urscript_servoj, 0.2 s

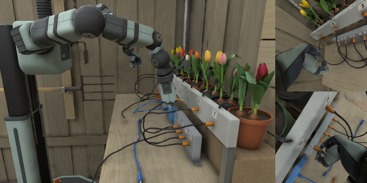R joints 104 36 62 74 55 -13 58, 623 -225 955, 38 69 -62, -4 -66 -75, 1, tips 14 28 90, 16 46 91, 5 37 53, -9 36 47. L joints 136 30 42 121 71 9 29, 484 260 1031, 0 0 -100, -77 -64 0, 12, tips 14 -22 90, 14 -57 91, 6 -37 63, -8 -34 55. Torso joints 774. Base. Camera 429 -961 1198, 5 96 -26, 100 -6 -1
servoj([1.8116, 0.6356, 1.0787, 1.2868, 0.9622, -0.2215, 1.0202]) # right
rq_move(252) # right
set_thumb([0.014, 0.028, 0.090]) # right
set_index([0.016, 0.046, 0.091]) # right
set_middle([0.005, 0.037, 0.053]) # right
set_ring([-0.009, 0.036, 0.047]) # right
servoj([2.3780, 0.5282, 0.7299, 2.1081, 1.2443, 0.1601, 0.5062]) # left
rq_move(217) # left
set_thumb([0.014, -0.022, 0.090]) # left
set_index([0.014, -0.057, 0.091]) # left
set_middle([0.006, -0.037, 0.063]) # left
set_ring([-0.008, -0.034, 0.055]) # left
set_torso([0.774])
set_base([0.000, 0.000, 0.0000])

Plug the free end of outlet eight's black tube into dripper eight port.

servoj([1.8007, 0.5731, 1.0622, 1.1639, 0.9729, -0.2993, 0.9842]) # right
rq_move(255) # right
set_thumb([0.019, 0.053, 0.072]) # right
set_index([0.022, 0.023, 0.070]) # right
set_middle([0.005, 0.037, 0.052]) # right
servoj([2.3795, 0.5281, 0.7305, 2.1112, 1.2455, 0.1597, 0.5088]) # left
rq_move(216) # left
set_index([0.014, -0.058, 0.091]) # left
